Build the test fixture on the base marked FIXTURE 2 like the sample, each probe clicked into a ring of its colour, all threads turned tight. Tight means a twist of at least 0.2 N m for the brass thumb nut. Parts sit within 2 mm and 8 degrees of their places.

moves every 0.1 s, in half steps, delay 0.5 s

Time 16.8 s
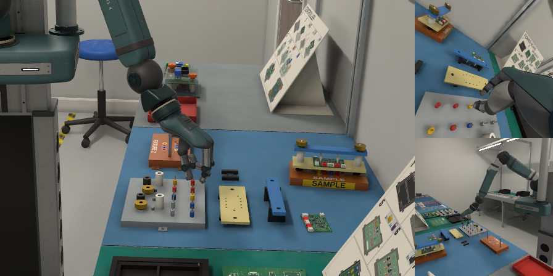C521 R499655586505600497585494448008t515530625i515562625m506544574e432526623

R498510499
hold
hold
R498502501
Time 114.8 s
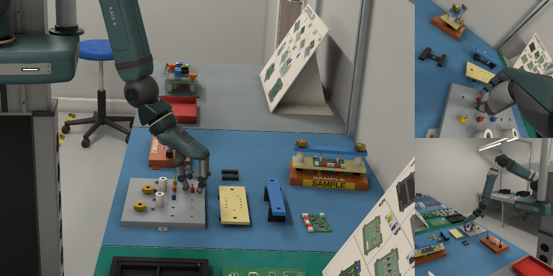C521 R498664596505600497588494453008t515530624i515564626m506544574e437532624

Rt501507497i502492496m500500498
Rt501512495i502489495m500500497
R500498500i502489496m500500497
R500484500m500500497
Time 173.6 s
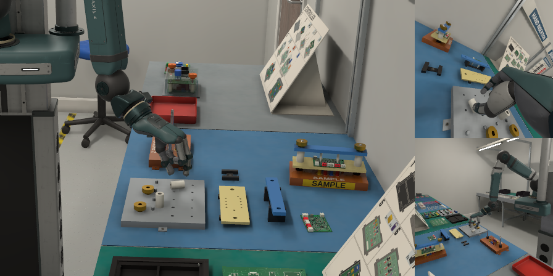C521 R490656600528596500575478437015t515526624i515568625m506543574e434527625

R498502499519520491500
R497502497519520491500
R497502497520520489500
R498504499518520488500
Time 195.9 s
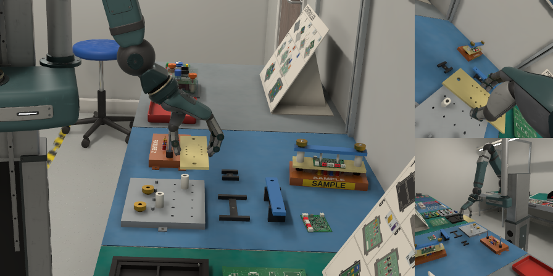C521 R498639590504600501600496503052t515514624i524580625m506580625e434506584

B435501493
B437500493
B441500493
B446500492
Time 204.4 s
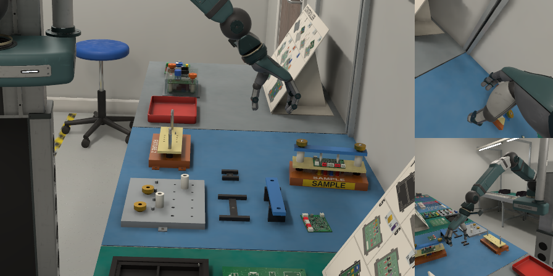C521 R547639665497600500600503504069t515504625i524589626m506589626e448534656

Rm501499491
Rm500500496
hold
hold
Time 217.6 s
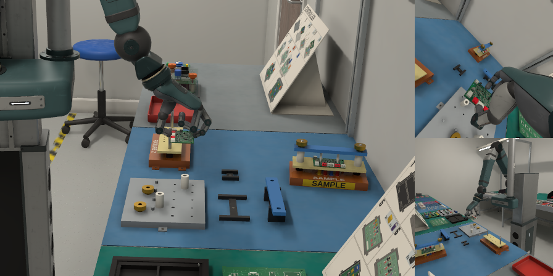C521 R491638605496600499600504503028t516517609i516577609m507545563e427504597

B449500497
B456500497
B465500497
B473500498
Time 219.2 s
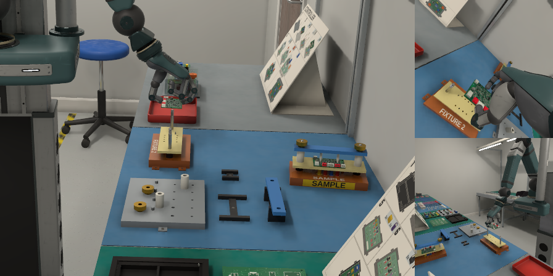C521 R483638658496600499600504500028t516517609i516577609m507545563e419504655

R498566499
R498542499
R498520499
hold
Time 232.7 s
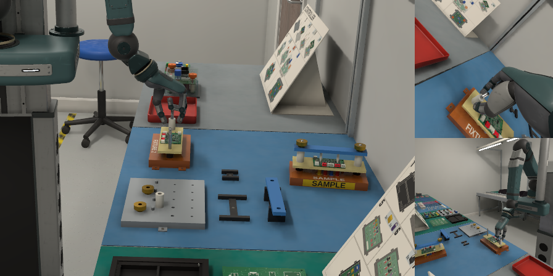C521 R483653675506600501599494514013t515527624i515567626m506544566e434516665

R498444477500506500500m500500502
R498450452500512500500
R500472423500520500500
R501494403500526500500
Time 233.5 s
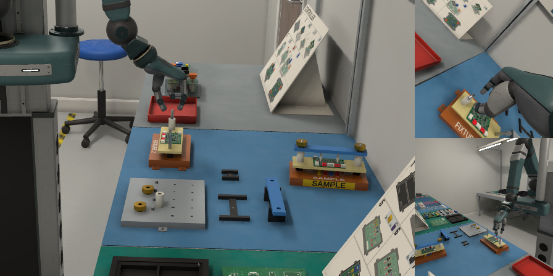C521 R483642670506600500599494510014t515526624i515568626m506543574e424508661

R498512392500528500500
R498512390498526499500
R496514389498524501500
R496514389498524501500
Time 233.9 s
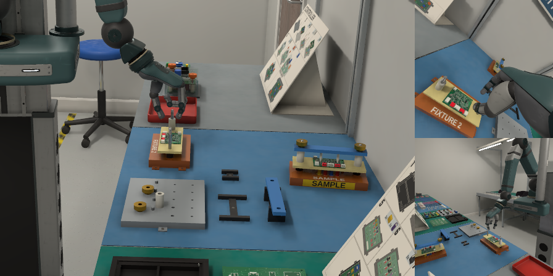C521 R482642647507600499599493488014t515526624i515568626m506543574e424508649

R496516391498524499500
R496516391498524499500
R495518393498522499500
R495520393498520499500
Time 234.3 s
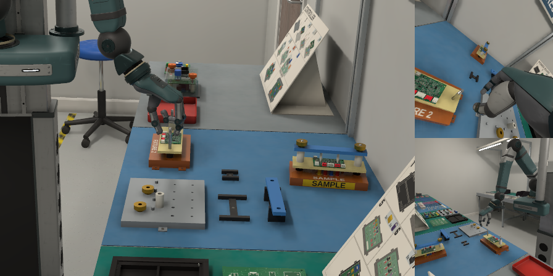C521 R482644627506600499595494470014t515526624i515568626m506543574e425510641

R497520396498520499500
R497522404500518500500
R494520428500512500500
R496518453498508499500
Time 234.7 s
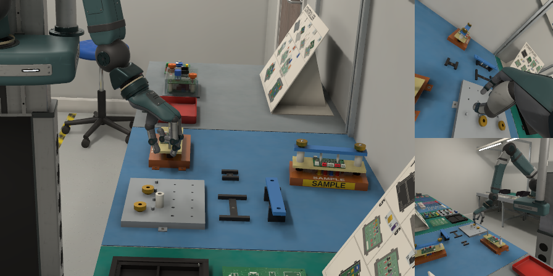C521 R482648605506600498588494454014t515526624i515568626m506543574e425514629

R496510476
R496504491
hold
hold
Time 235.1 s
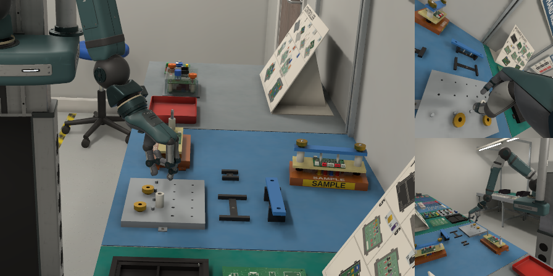C521 R481652583505600497581494441014t515526624i515568626m506543574e426520619

R500512500
R500524500
R500526500
R500520500
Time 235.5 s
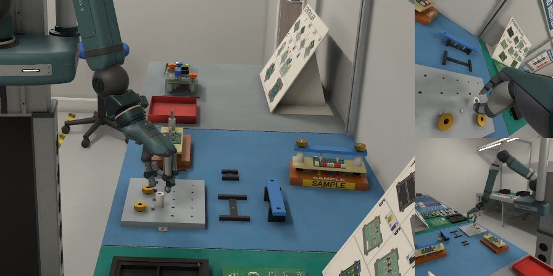C521 R481655577505600496579494438014t515526624i515568626m506543574e426523615

R498510501
R498504501
hold
hold
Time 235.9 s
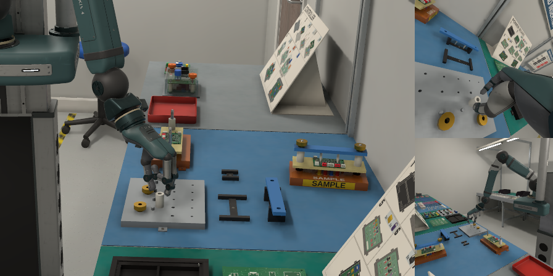C521 R481657577505600496579493439014t515526624i515568626m506543574e427525614

Rt500504501i500494500
hold
Rt500504500i500494500
Rt500506500i501493500
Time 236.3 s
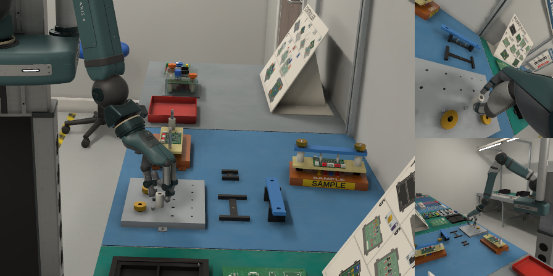C521 R481660577505600496579493439014t515526624i515568626m506543574e429527613

Rt500506500i501494500
Rt500501499i500497499
R500500500t501505498i501494498m500500499
Rt501510496i502490496m500500497
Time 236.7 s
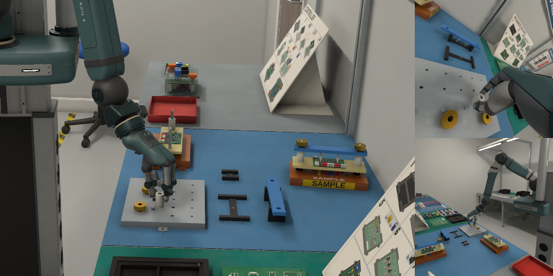C521 R481660577505600496579493439008t515529625i515563626m506543574e429527613

R500498500t501513496i502488496
R501484504m500500497
R500472515500498500500m500500497
R499466543499492502500i502488496m500500497
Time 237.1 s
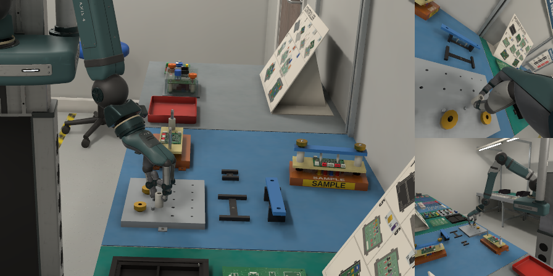C521 R481660577505600496579493439005t515531625i515560626m506543574e429527613

R502464571499486502500m500500497
R504464586500484500500
R504464592502482501500t502512497m500500497
R503466596502480501500
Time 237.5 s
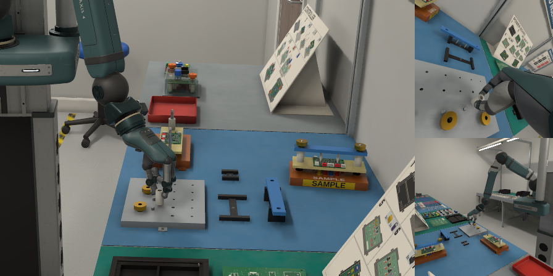C521 R481657579505600496579493439004t515532624i516559626m506544570e427524615

R505468599500480500500m500500497
R506468601500478500500
R504468600502478501500
R504470600502478501500m500501498
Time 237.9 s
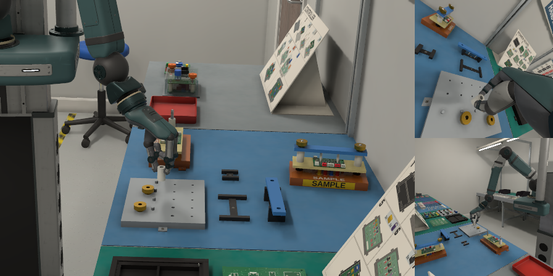C521 R481649596505600496586494449004t515532624i516558626m506544567e425516625

R504472600502476501500
R504476600502476501500
R506480595502478501500
R505496568502484501500
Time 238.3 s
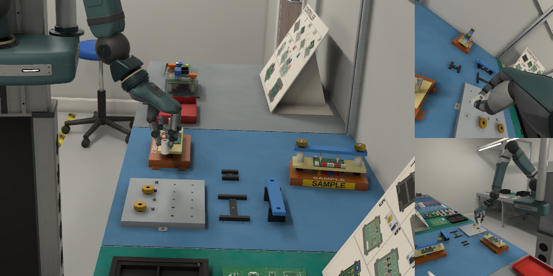C521 R482643614506600497592494462004t515532624i516559626m507544564e423510634

R502512538
R502512517
R502504507501498498500
hold
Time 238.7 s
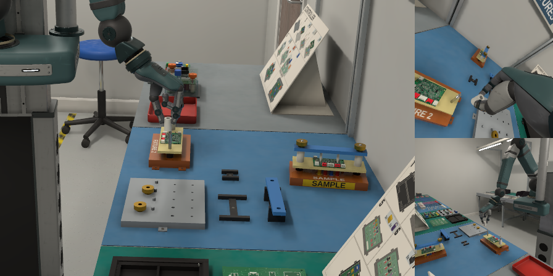C521 R483637634506600498597494478004t515532624i516559626m507545563e419505644

hold
R502506501
R502514499
R502520499
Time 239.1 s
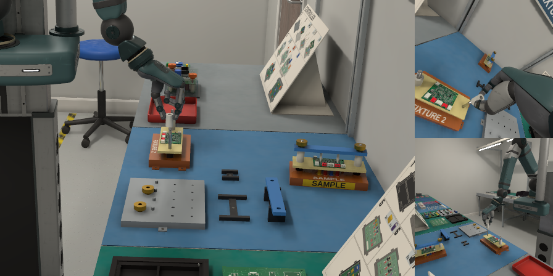C521 R483638641506600499598494483004t515532624i516559626m507545563e420505648

R500520500
R498520499
R498518499
R500510500
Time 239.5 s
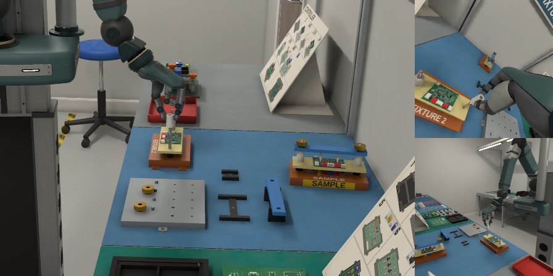C521 R483639641506600499598494484004t515532624i516559626m507545563e421506648

hold
hold
hold
R500514500
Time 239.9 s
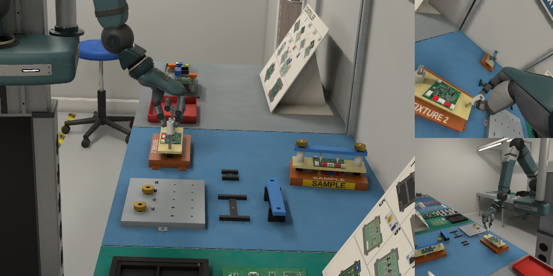C521 R483644641506600499598494484004t515532624i516559626m507545563e426509647

R500528500
R500534500
R500530500500500500500
R498522499
R498516499
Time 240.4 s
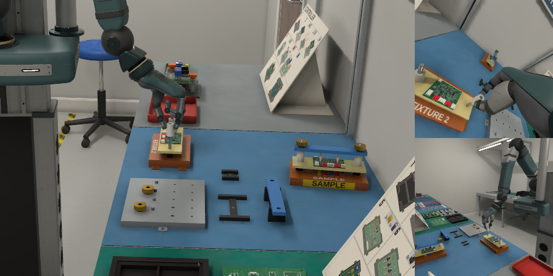C521 R484645641506600499598493484004t515532624i516559626m507545563e426509647

hold
hold
hold
Rt502509497i501491497
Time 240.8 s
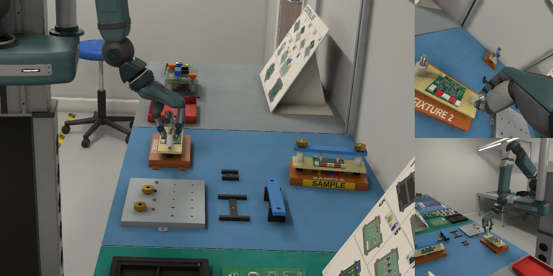C521 R484652641506600499598494484004t515532624i516559626m507545563e432514646

R500500500t500503499i500497499
Rt500499500i500501500
Rt500497500i500503500
Rt500495500i500505500
Rt500494500i500508500m500499505
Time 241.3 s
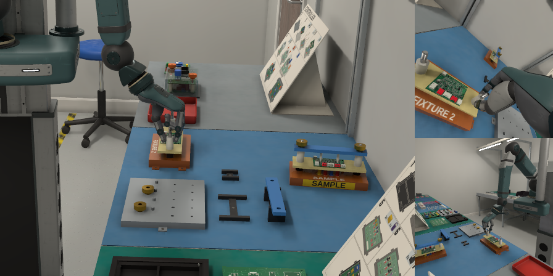C521 R483653641506600499598494484004t515532624i516559626m507545563e433516646

Rt500498500i500506500m500499504
Ri499503500m500499508
hold
Rm500501504
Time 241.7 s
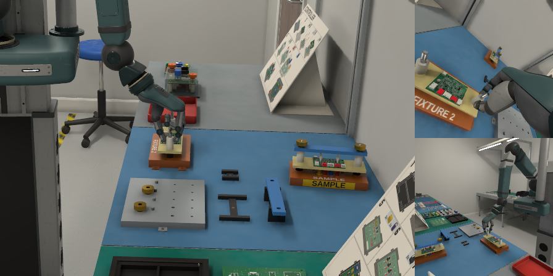C521 R484653641506600499598494484007t515530624i516560626m507545563e433516646

R500494500i500499500m500500502
R500472500m500500502
R502448501
R517430498m499500502
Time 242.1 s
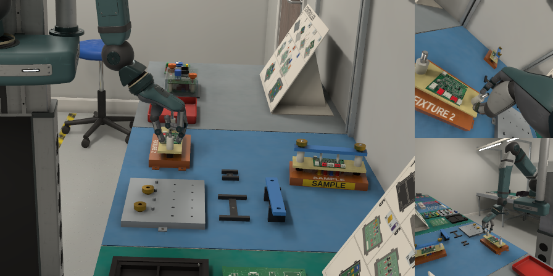C521 R484653641506600499598494484014t515526624i515567626m507543569e433516646

R536426497
R568446495501498502500
R592472496
R603490494499498502500
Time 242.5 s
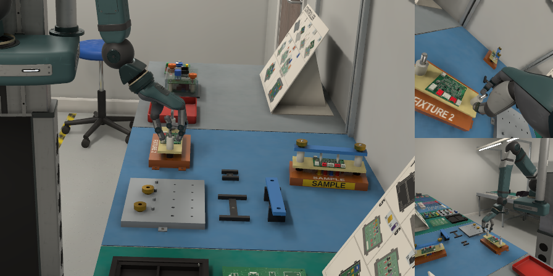C521 R484651641506600499598494484013t515527624i515567626m507543572e431514646

R603500494499498502500
R601506494
R595510494500498500500
R571512496
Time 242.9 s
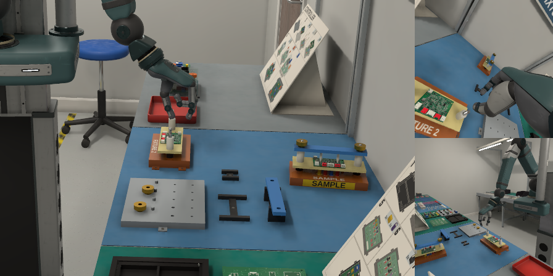C521 R494636641505600499599495484013t515527624i515567626m506543574e424508648

R544512499
R519506499
hold
R500500500500500500500
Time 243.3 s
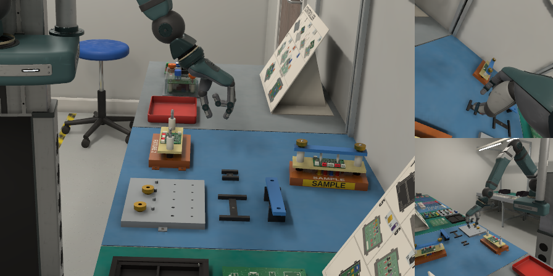C521 R514636639504600499599496485013t515527624i515567626m506543574e431514648

hold
hold
hold
Rt500496501i500506501m500500504
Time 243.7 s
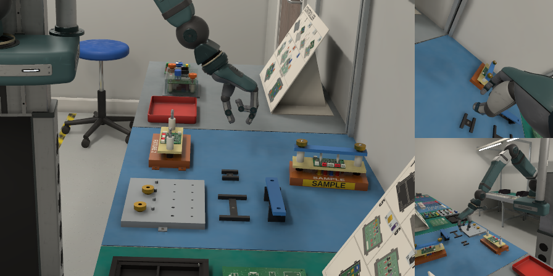C521 R525638638503600499599497486013t515527624i515567626m506543574e437520647

Rt499484502i501518502m499505523
Rt500471501i504529501m499528544
Rt500468499i508530498m500552544
Rt501476496i506520496m501552526
Ri504510497m501537507
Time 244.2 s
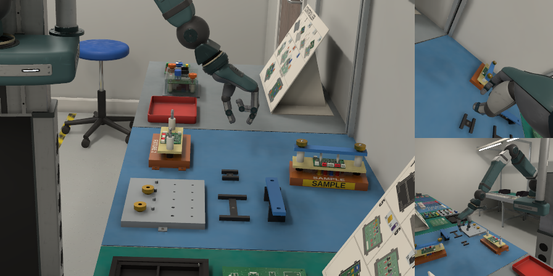C521 R525638638503600499599497486014t515526625i515568626m506543575e437520647

Rm501518500
hold
hold
Ri501503499
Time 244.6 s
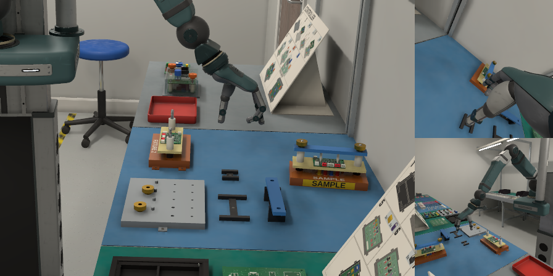C521 R525638638503600499599497486087t515493625i522601626m505588625e437520647

hold
hold
B504500501
B514500503
